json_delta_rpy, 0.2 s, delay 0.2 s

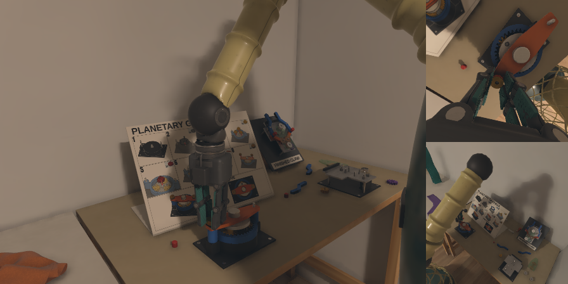R 555 -108 97, 1 0 -100, -100 -9 -1, 22. Base. Camera 198 386 431, 56 -79 -26, -82 -57 -3

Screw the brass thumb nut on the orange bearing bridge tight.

{"arm": {"rotation": {"roll": 0.2, "pitch": 0.1, "yaw": -20.8}, "grip": 0.00}}
